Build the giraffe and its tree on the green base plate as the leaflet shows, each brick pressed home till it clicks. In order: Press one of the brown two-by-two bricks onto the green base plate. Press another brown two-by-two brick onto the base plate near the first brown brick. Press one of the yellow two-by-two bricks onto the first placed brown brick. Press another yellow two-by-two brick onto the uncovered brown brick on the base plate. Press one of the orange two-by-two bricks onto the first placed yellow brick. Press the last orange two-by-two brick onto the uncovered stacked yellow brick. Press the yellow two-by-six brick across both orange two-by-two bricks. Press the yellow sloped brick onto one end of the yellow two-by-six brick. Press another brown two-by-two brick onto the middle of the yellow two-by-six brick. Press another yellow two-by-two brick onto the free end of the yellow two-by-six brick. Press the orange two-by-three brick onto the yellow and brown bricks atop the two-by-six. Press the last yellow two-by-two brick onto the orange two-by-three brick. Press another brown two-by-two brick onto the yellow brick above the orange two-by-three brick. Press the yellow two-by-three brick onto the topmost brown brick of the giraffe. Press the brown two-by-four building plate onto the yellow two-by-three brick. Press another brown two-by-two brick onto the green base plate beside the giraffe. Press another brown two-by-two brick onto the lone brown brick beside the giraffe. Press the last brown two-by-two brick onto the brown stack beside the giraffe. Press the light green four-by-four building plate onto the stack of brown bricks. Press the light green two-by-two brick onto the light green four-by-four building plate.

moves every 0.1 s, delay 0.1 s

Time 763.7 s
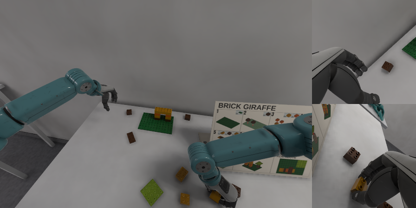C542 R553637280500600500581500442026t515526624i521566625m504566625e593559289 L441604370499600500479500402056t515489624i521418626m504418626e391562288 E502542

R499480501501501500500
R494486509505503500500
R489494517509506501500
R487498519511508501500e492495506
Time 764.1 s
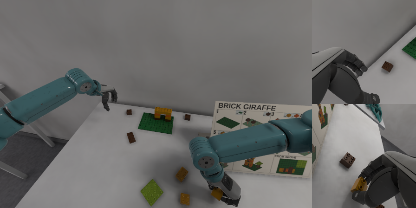C542 R552630281500600503580502440026t515526624i521566625m504566625e594555290 L441604370499600500479500402056t515489624i521418626m504418626e391562288 E502542

R488498517510508502500
R489498515510507502500
R488498516510507502500
R487497518510508502500
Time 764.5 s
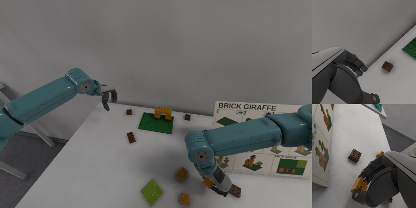C542 R547629289499598518573513433026t515526624i521566625m504566625e591554292 L441604369499600500479500402056t515489624i521418626m504418626e391562288 E502542

R486496519511509502500
R487496517510508502500
R489496515509508503500
R489496515509508503500
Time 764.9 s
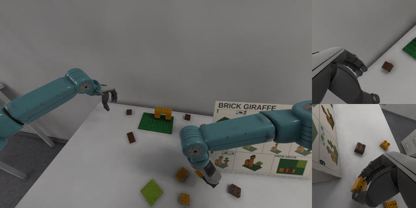C542 R542627297500594533564525427026t515526624i521566625m504566625e588553293 L441604370499600500479500402056t515489624i521418626m504418626e391562288 E502542

R489495515509508503500
R488494516509508503500
R487494517510510504500
R486493518510511504500
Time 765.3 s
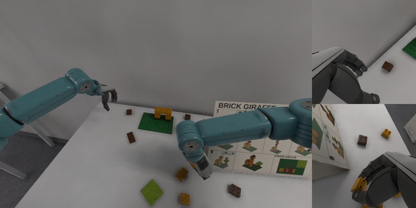C542 R537625304500589545554538424026t515526624i521566625m504566625e586552294 L441604370499600500479500402056t515489624i521418626m504418626e391562288 E502542

R486493517510511504500
R487493516509510504500
R489493514508509504500
R490493513507509504500
